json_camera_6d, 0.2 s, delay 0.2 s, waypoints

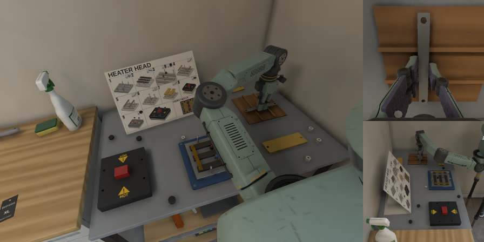R 388 -78 845, 11 71 69, -21 -67 72, 18. Base. Camera 1459, -11 -71 -69
{"arm": {"position": [0.388, -0.078, 0.845], "rotation": [-0.971, 0.227, -0.073, -0.210, -0.666, 0.716], "gripper": 0.018}, "base": [0.000, 0.000, 0.000]}

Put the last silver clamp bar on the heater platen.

{"arm": {"position": [0.383, -0.077, 0.840], "rotation": [-0.971, 0.230, -0.070, -0.209, -0.664, 0.718], "gripper": 0.010}, "base": [0.000, 0.000, 0.000]}
